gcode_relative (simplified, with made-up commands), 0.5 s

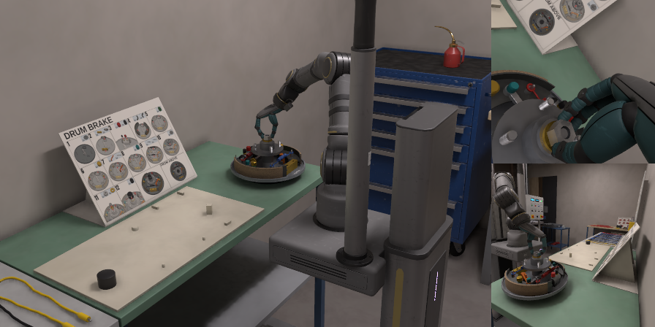R 465 -248 1003, -1 0 -100, 96 27 -1, 17, tips 9 21 104, 21 50 105, 5 51 105. Base. Camera -597 1320 1689, 55 -74 -38, -81 -58 -3

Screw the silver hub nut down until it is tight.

G91 G1 X-0.6 Y0.6 Z-0.6 A0.0 B0.7 C-45.0 S2.5
M100 (thumb) 2.2 -0.5 -0.1
M100 (index) -0.3 -0.9 -0.3
M100 (middle) -0.5 -1.0 -0.5
